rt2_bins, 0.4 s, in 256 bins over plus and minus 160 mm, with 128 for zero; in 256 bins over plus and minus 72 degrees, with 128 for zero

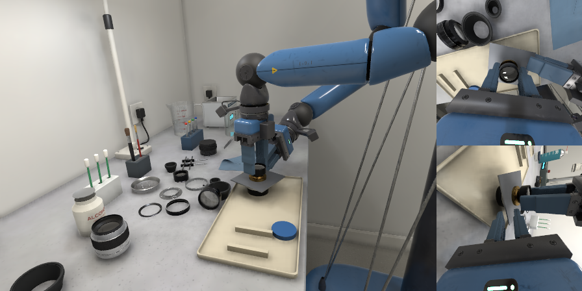R 399 -83 45, 69 57 -45, 35 29 89, 22. L 426 -32 73, 0 0 -100, -75 -66 0, 41. Base. Camera 544 517 330, -5 -94 -33, -99 8 -7

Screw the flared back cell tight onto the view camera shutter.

0 130 130 124 128 128 128 255 128 128 126 128 128 128 175 128 128 128
